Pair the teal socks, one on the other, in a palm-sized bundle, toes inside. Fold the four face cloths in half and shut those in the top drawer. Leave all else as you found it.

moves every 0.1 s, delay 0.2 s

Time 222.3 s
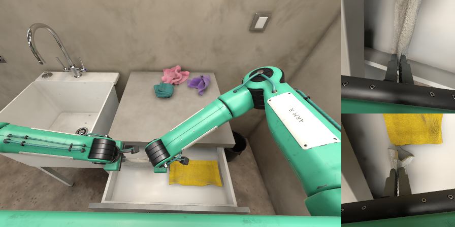C549 R491661319501596529498529404005e567567332 L445661320501596529498529404005e360572295

R500508487 L500507488
R500507487 L500508488501500501500
R501509487501500500500 L500510487
R501512487 L501511486502500500500
R500513486502500500500 L501512486
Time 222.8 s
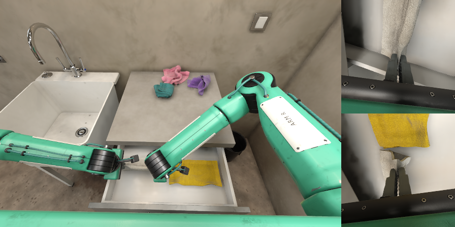C549 R491666313500595531498531405005e564571332 L445666314500595531498531405005e360576294

R500512486 L500512486
R501511487 L500511487501500500500
R501510489501500500500 L500511489502500500500e503508500
R501510490502500500500 L501510490
R501509491 L501509491502500500500
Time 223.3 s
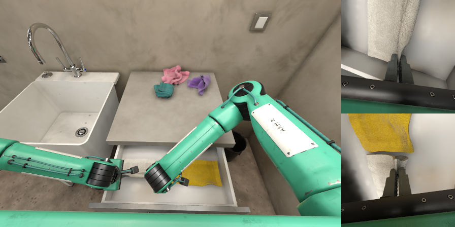C549 R490673306501595533499533405005e560578331 L445673307501595533499533405005e360582292

R501505494 L500505494
hold
hold
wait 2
R500499498498500500510 L501499498497500501510
R500499497495500501512 L501499497495500501511
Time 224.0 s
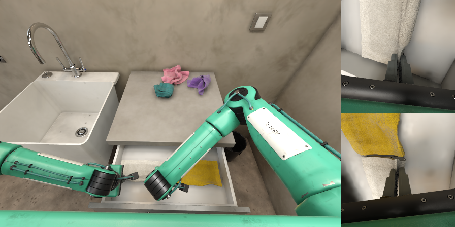C549 R490676303501594534499534406005e558582330 L445676304501594534499534406005e361585291

R501500497494501501500 L501499498494500500500
R501500497494500500508 L501499497494500500508
R501499496494500500500 L500499497494500500500
R501499496494500500500 L500499496494500500500
R501499494493500500500 L501499493493500500500
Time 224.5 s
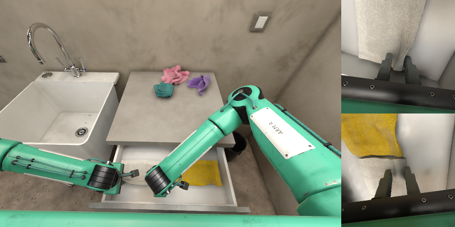C549 R490676302500597526498526403025e561581330 L445676303500597526499526403024e361583293

R500499491493500500500e504497501 L501499490493500500500
R500499489493500500500 L501499489493500501500
R500499489492500500500 L500499489492500501500
R501499490492500501500 L500499490492500500500
R501498490493500501503 L501497490493500500503
